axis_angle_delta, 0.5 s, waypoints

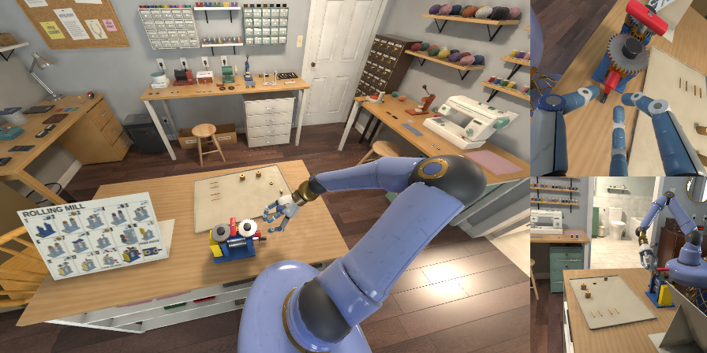R 380 59 149, -4 70 -71, 100 3 -4, 28, tips 0 -40 146, 11 7 146, -12 7 147. Base. Camera 20 137 785, 69 -12 -72, -17 -98 0

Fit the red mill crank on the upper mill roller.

position: 0.2 -2.3 3.6; rotation: -1.00 -0.04 -0.02 11.2; gripper: 2.9; thumb: 0.0 0.0 0.0; index: 0.1 0.0 0.0; middle: 0.0 0.0 0.0
base: 0.0 0.0 0.0
